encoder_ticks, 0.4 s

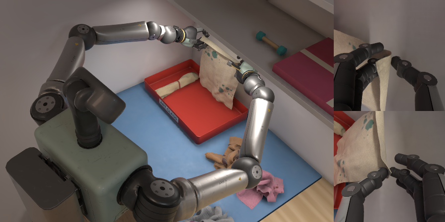R joints 67 17 -43 65 -42 -13 84, 836 19 325, 67 67 -33, 54 -13 83, 0, tips 0 -11 145, 23 18 147, 0 6 146, -23 18 147. L joints 103 39 -114 71 -18 -11 -68, 886 255 315, 88 -19 -43, 42 -9 90, 0, tips 0 11 145, 23 -18 146, 0 -6 144, -23 -18 146. Torso joints 731. Base. Camera -284 -606 1349, 50 47 -73, 69 -73 1
2809,2241,1554,2788,1571,1895,3008,0,0,-11,145,23,18,147,0,6,146,-23,18,147,3225,2492,748,2859,1843,1928,1273,0,0,11,145,23,-18,146,0,-6,144,-23,-18,146,731,0,0,2048

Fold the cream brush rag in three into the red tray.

2822,2211,1538,2688,1599,1934,2959,0,0,-8,145,23,17,147,0,1,144,-23,18,147,3177,2442,749,2768,1884,1953,1259,0,0,8,144,23,-18,146,0,1,141,-23,-18,146,731,0,0,2048
